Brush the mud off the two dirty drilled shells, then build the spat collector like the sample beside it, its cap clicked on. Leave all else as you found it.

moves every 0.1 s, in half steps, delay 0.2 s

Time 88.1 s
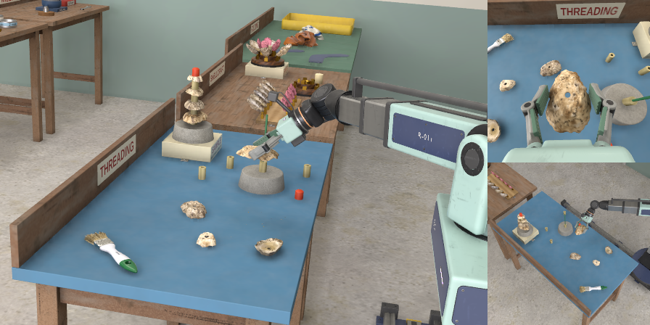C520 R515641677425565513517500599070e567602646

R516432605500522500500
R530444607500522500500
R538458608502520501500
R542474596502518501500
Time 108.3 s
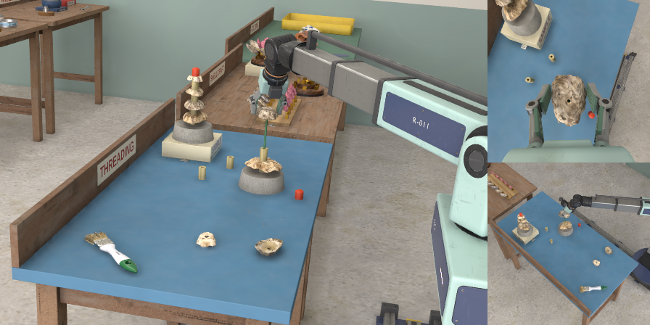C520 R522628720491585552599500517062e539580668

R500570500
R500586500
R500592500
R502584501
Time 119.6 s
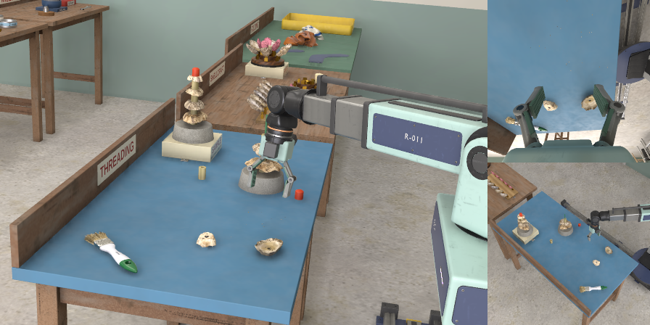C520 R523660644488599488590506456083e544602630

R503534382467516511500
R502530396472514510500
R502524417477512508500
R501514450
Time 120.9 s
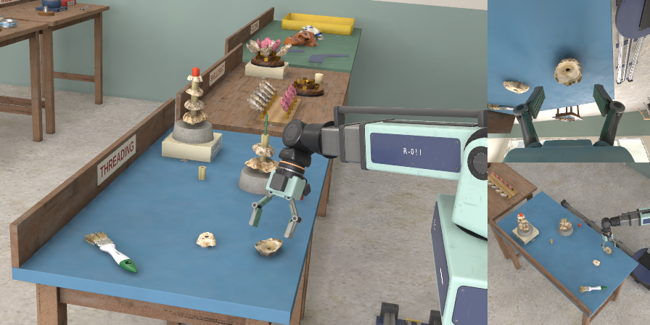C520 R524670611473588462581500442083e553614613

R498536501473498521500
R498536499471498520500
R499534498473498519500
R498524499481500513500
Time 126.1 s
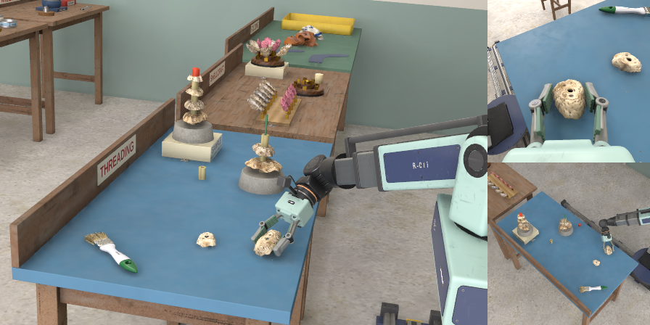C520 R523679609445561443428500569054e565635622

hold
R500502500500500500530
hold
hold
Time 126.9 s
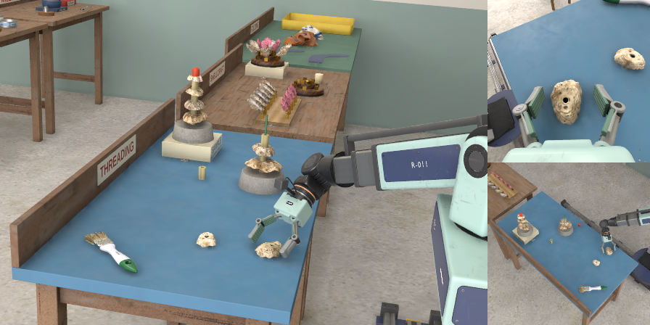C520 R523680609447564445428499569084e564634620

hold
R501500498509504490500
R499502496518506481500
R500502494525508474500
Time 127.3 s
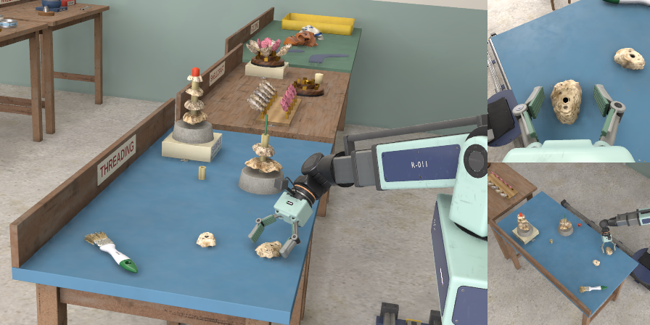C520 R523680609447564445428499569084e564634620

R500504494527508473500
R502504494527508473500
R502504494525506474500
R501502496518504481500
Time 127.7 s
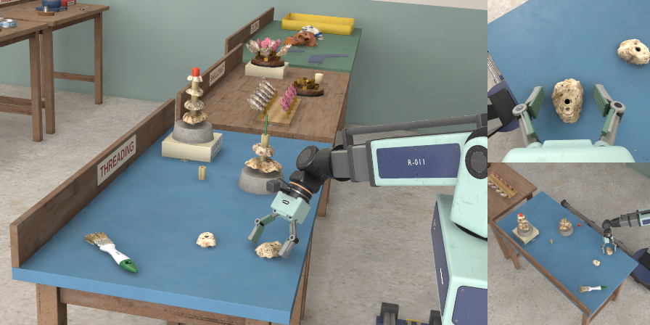C520 R523680609455579458431500572084e561628614

hold
hold
hold
R500500500500500500460
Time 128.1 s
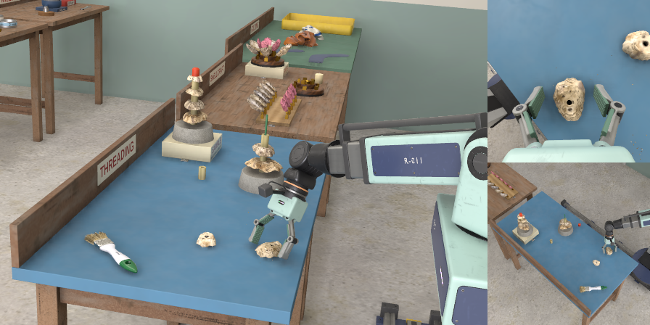C520 R523680608463587467433500574084e557623607

R500500500500500500460
R500500500500500500460
R500500500500500500463
hold
hold
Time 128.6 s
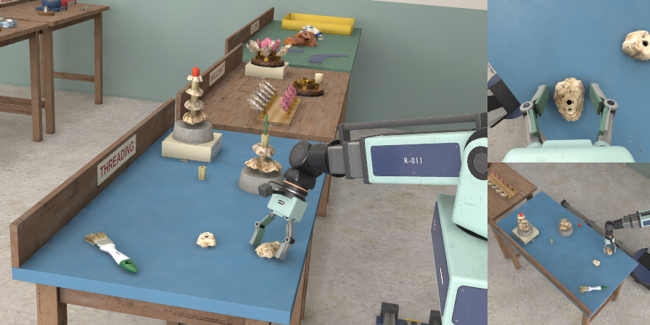C520 R523680608464587467433500574063e557623607

hold
hold
R495464509500504500500
R493424523500508500500
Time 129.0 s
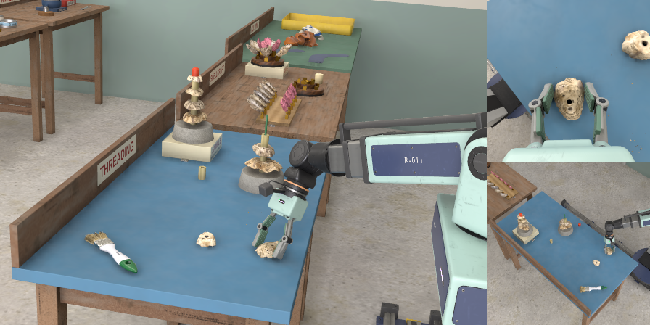C520 R523680608464587467433500574055e557623607

R491402551500516500500
R487410576499524502500
R483422597499532502500
R481428605499534502500
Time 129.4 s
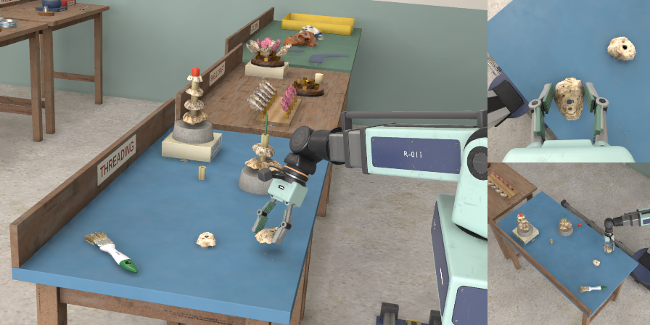C520 R522668613462587470437500578055e557611612

R482428607500536500500
R482430607500536500500
R482430607500536500500
R481430605502534501500
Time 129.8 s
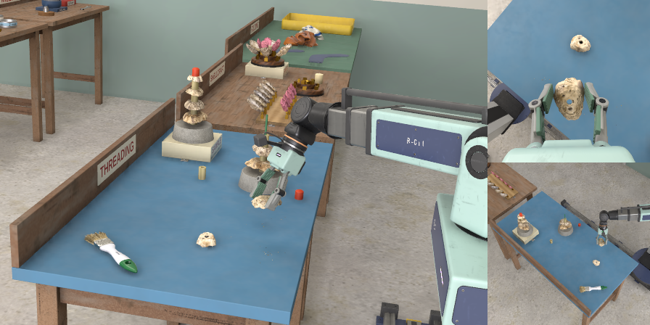C520 R519656629457587476452500588055e556604621

R481430605502534501500
R481430605502534501500
R482432607499536502500
R485436610499536502500
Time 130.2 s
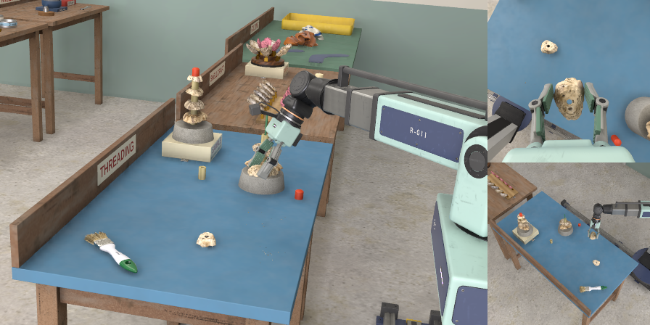C520 R516644648453587486472500596055e555593634

R490440614500536500500
R494446615502536501500
R499456619502536501500
R504464623502536501500
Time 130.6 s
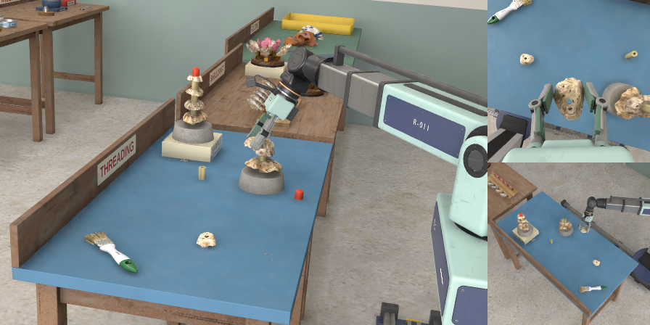C520 R513632668450587497494500600055e553583647

R512472625500534500500
R516480626500534500500
R520484627500534500500
R519488623502534501500
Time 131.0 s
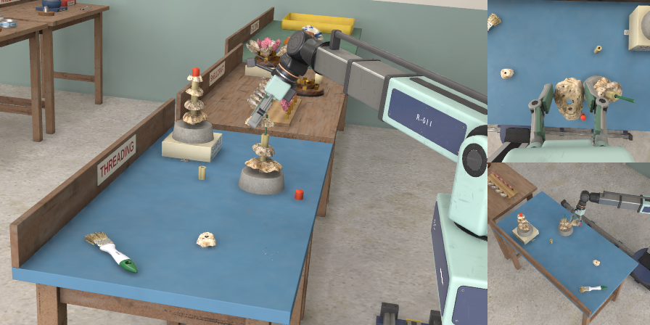C520 R514625689451587508515500599055e552577662

R517494608502530501500
R514502586502524501500
R509504553500516500500
hold
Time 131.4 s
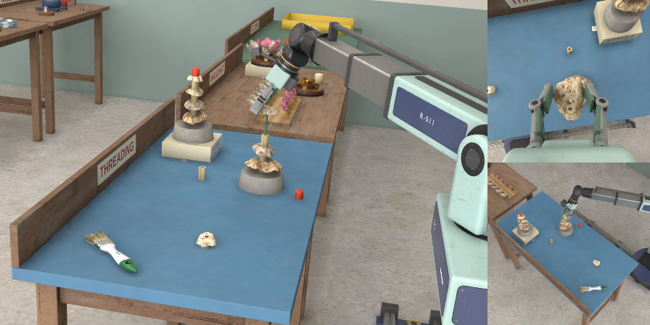C520 R517623711453587518535500594055e553575678

hold
hold
hold
R504514499
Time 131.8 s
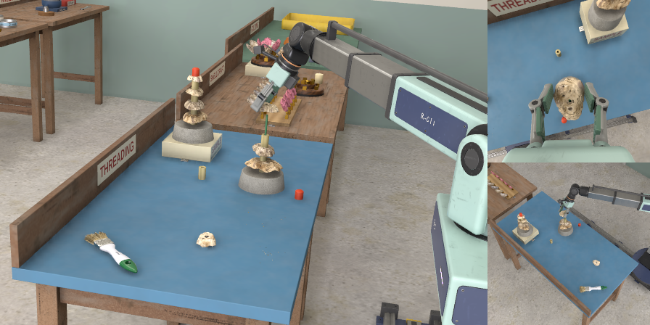C520 R518623718455587521542500591055e553576683

R507526498
R507536498
R504538499
R502542499
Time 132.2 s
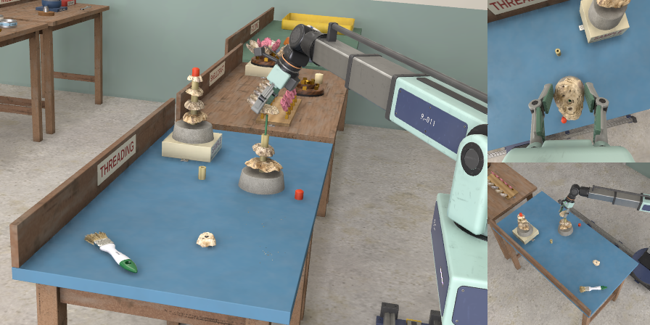C520 R519625717455587521541500591055e554577682

R500546500
R500558500
R500566500
R500562500
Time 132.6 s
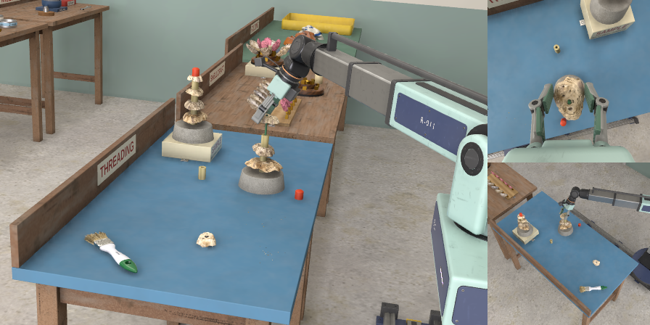C520 R519634717455587521541500591055e554586682

R500550500
R500528500
hold
hold
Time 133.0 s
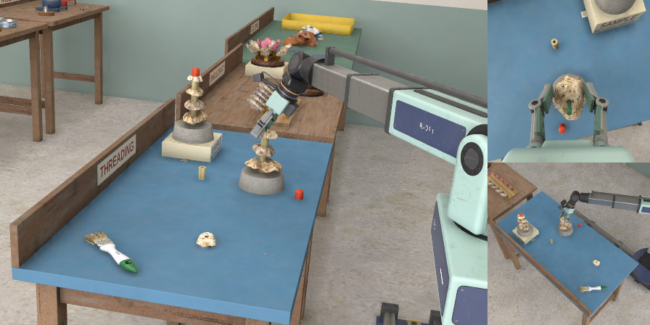C520 R519643717455587521541500591055e554593682

hold
R501504502501500498524
hold
hold
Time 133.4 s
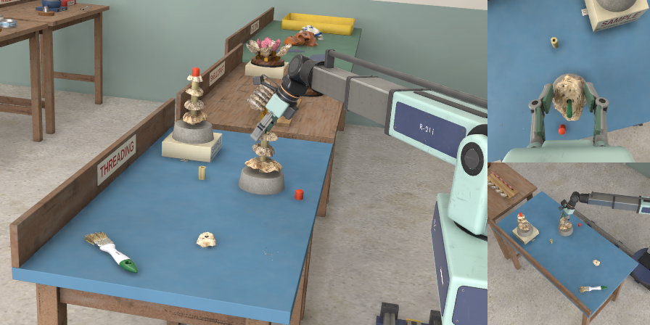C520 R519644717455587521541500591055e554594682

hold
hold
hold
hold
hold
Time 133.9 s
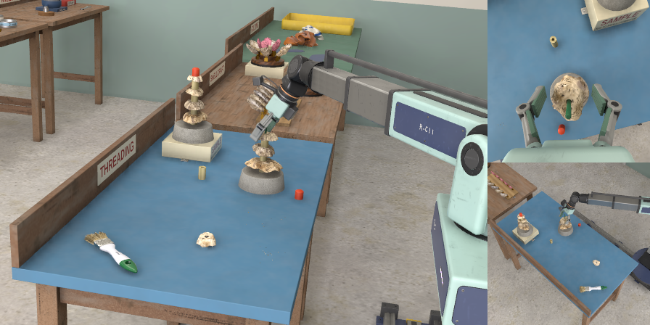C520 R519645717455587521541499591079e554595682

R500458494500502500471
R493422489
R459412496499506498500
R419434507499508498500
R383468519497510497500
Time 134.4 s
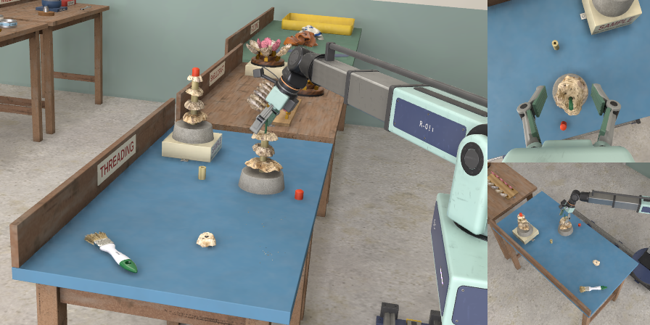C520 R519637716455587521542499591070e554589681

R375496520499510498500
R385532519497512495500
R399568515499512496500
R421598513497512497500
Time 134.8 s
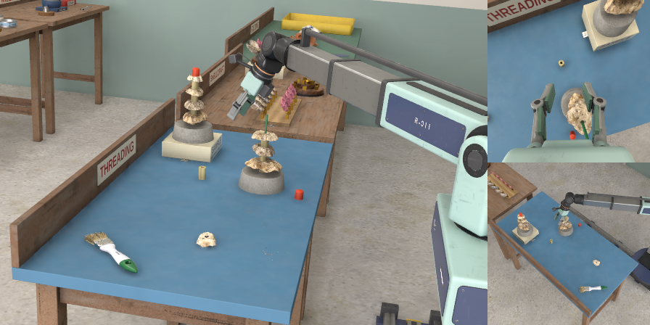C520 R500631719459588523548500588050e537582683

R440614511499510498500
R456622507499510498500
R462622507499510498500
R469608505499508498500
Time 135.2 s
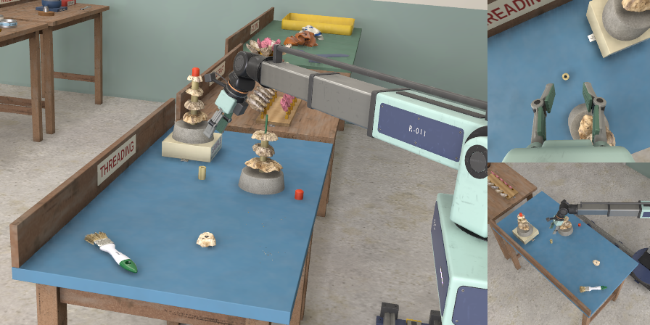C520 R485651722463590524554500584050e519599686

R476588503499506498500
R487554502
hold
hold
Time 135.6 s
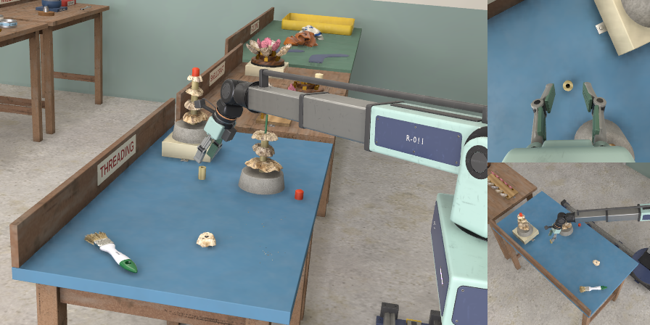C520 R480667722465590525558499582050e514611687

hold
R498518499
R498534499498502499500
R498546499
R498542499
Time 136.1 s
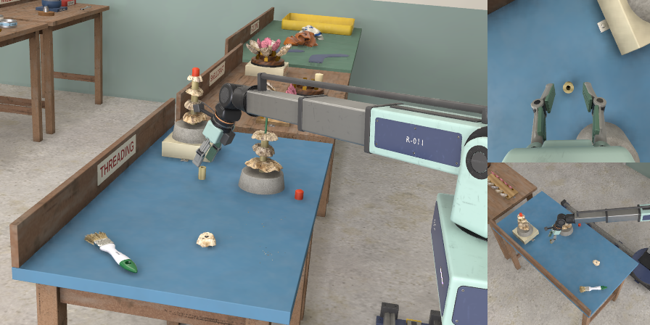C520 R480669723465590525558499581050e513614687

R500528500
hold
hold
hold
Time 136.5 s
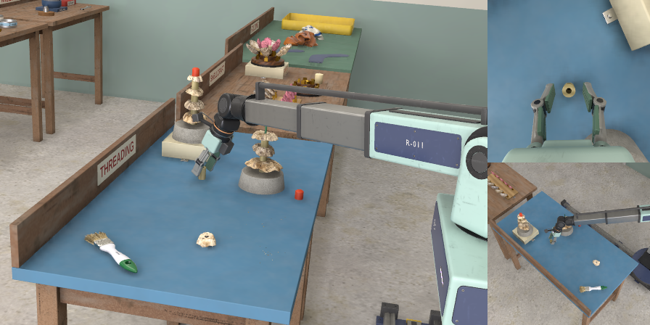C520 R480677722466591525559500581050e512621687

R500500500500500500462
hold
hold
hold
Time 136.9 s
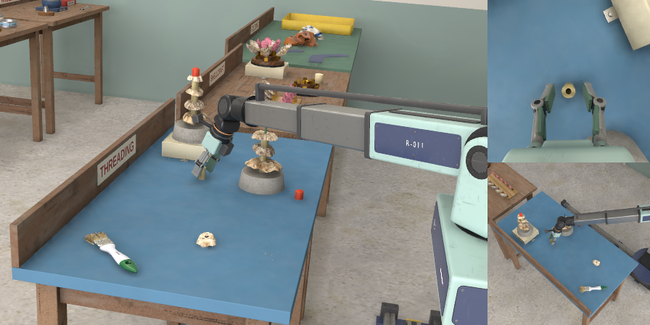C520 R480677722466591525559500581049e512621687

hold
hold
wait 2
R504454499
R513408498
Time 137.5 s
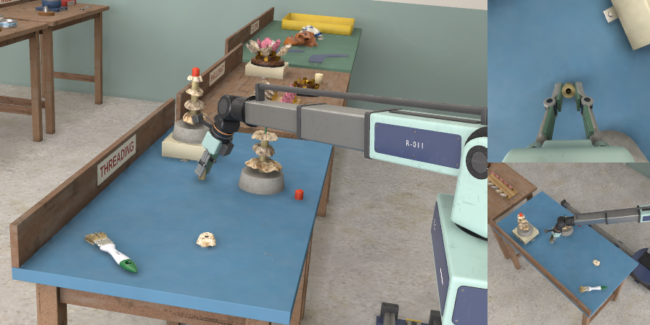C520 R480677722466591525559500581020e512621687

R529376494500498500500
R544374493
R553378491500496500500
R557380490500496500500
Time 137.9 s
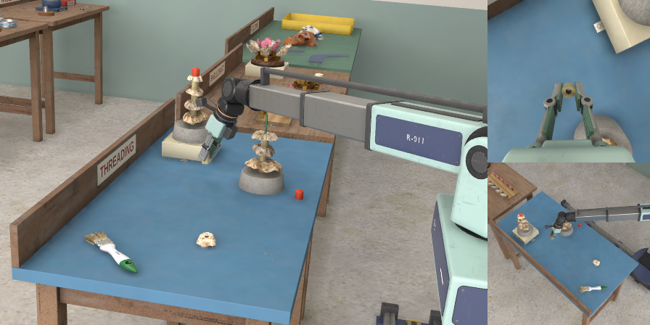C520 R484659722466591525558500581020e516605686

R560380489500496500500
R566384491
R575390487500496500500
R584400486
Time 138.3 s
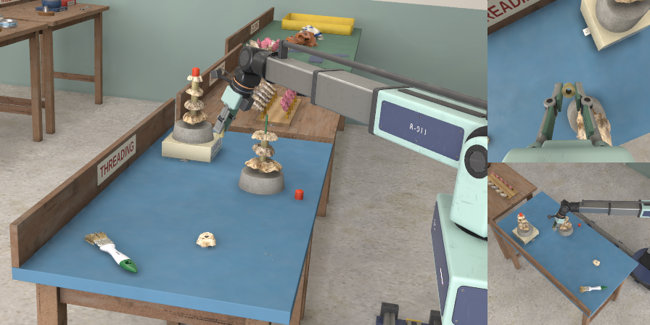C520 R493640720465591524557500582020e524591685

R600420482500496500500
R608442481500496500500
R606470482
R590488486
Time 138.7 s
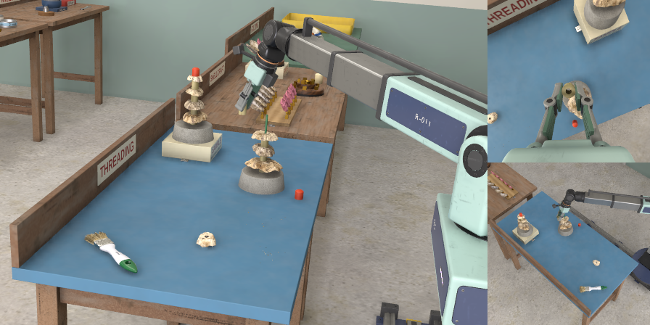C520 R509623717465591523555500584020e537575682

R555500492
R526502497
hold
R500502500
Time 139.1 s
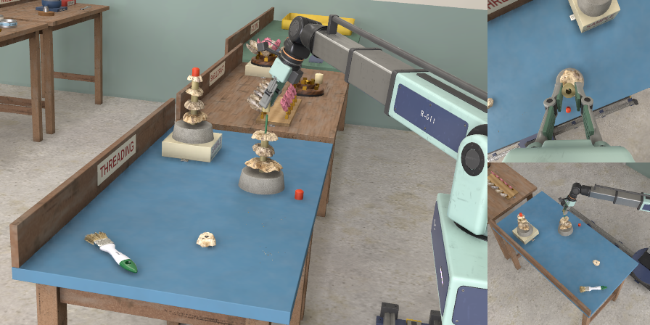C520 R523620715464590523554500584020e552571679

hold
R500502500
R500512500
R502524499
R502538499
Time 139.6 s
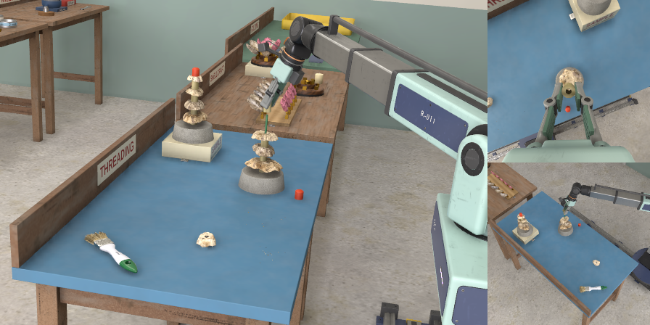C520 R523621715464591523554500584020e553571679

R502544501
R500554500
R500560500
R500556500
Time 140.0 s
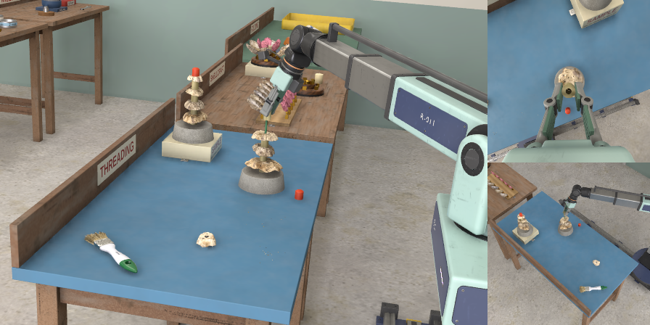C520 R524627715464591523554500584020e553576679

R500542500
R500526500
hold
hold
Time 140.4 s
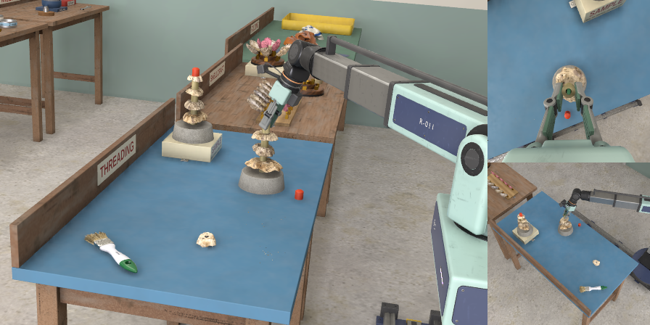C520 R524637715464591523554500584020e553585679

R500506500498498499525
hold
hold
hold
hold
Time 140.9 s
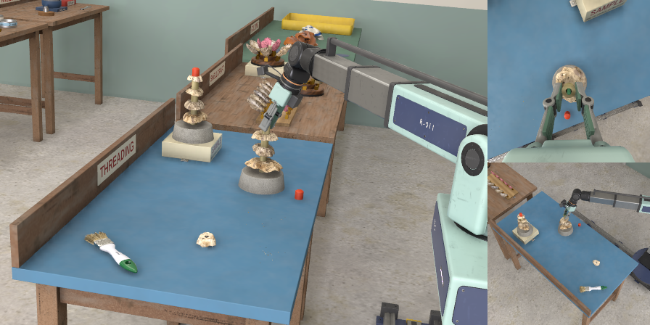C520 R524637715464591523553500585030e553586679

R500498500
hold
hold
R511478470500498500540
R521462439500494500540
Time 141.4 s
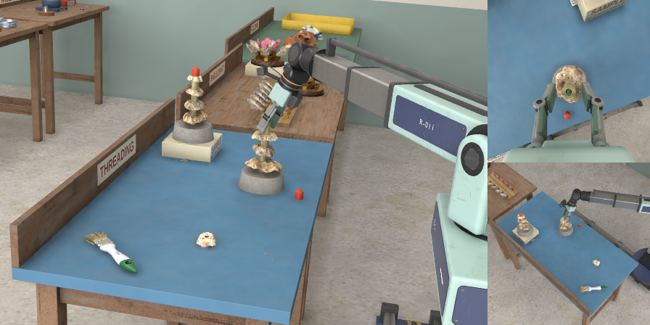C520 R524637715464591522553500585045e553586679

R514476406502488501540
R498508389500482500533
R481536383500478500500
R476542380500478500500
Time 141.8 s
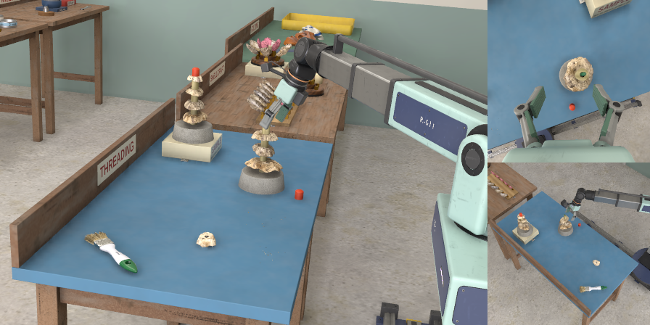C520 R526633704463590521549500587091e556582671

R476542380500478500500
R476542380500478500500
R475544382499478502500
R474544381499478502500
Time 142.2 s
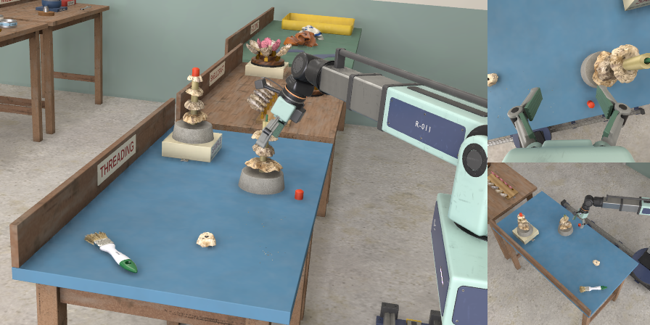C520 R522640683461590516537499593091e555588653

R469546384498478501500
R462548386498478499500
R454548392500478500500
R445550393500478500500
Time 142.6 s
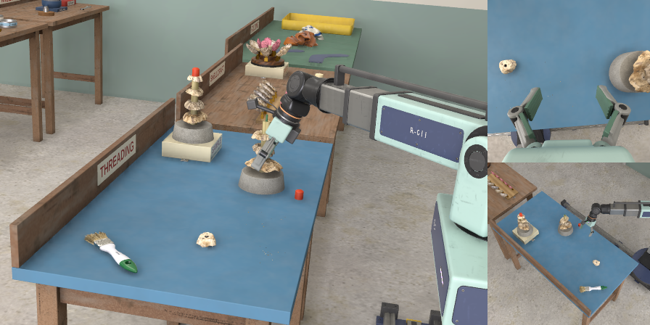C520 R517648662458590511524500597091e553595636

R437550399499478502500
R431552404498478501500
R427552409499478502500
R426552408500478500500
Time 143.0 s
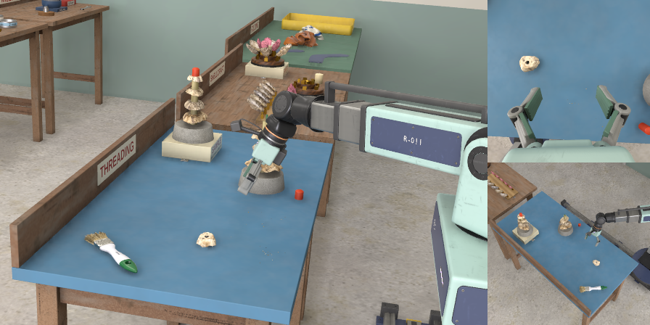C520 R507657643457590505511500599091e547602622

R425552410500478500500
R428550413500480500500
R437544426499482502500
R449534441498486501500
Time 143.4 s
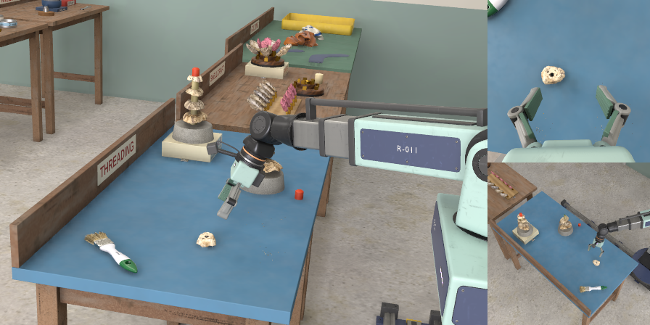C520 R492668625457590499496500600091e533612608

R469520463
R486510483500496500500
R497502495500498500500
R500500500
